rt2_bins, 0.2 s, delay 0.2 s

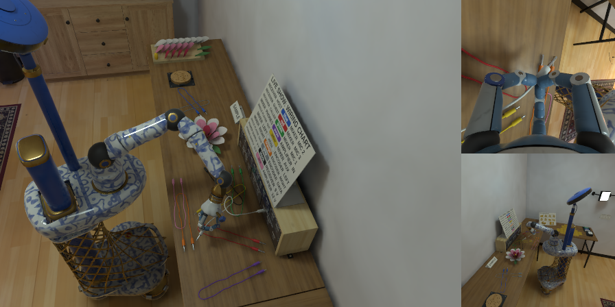R 328 -395 85, -51 -24 -83, -74 61 28, 3, tips 0 -11 133, 7 3 130, -6 7 133. Base. Camera -31 -1082 1430, 38 56 -74, 86 -52 5

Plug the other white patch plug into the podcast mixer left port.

0 128 128 132 128 128 128 255 128 128 128 128 128 128 128 128 128 128 128 128
